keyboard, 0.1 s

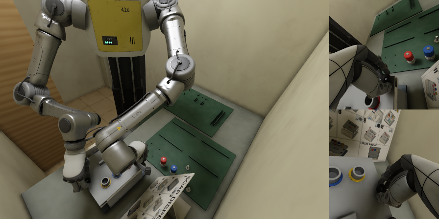R -266 617 251, 0 100 0, 7 0 -100, 18, tips 16 34 134, 26 68 135, 6 67 135, -12 47 60. L -65 619 335, 0 100 0, -25 0 -97, 17, tips 16 -34 134, 26 -68 136, 7 -68 135, -11 -47 60. Base. Camera 752, 4 67 74, 100 -6 0

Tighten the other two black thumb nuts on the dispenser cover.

R> x14 thumb 0 -4 1 index 0 3 0 middle 0 2 1 L> x15 thumb 1 5 2 index 0 -4 1 middle 0 -3 1
